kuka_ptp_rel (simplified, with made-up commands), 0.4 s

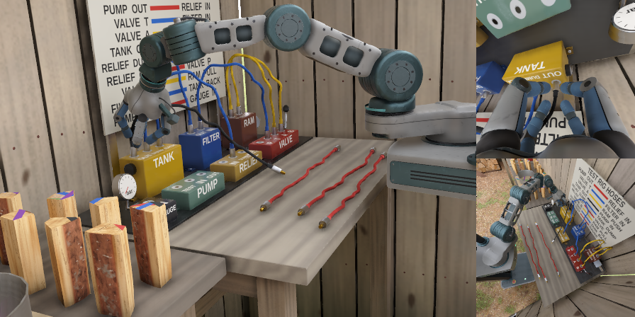R joints -47 0 56 48 48 47 -34, 696 421 172, 56 -13 -82, 68 64 36, 33, tips 0 -26 157, 26 0 157, 0 26 157, -26 0 157. Torso joints 582. Base. Camera -335 1281 445, 62 -74 -26, -78 -63 -7

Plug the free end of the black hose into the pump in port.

PTP_REL {A1 -4.88, A2 -0.50, A3 -5.74, A4 -3.97, A5 14.54, A6 6.17, A7 -11.90}
GRIP(33.4)
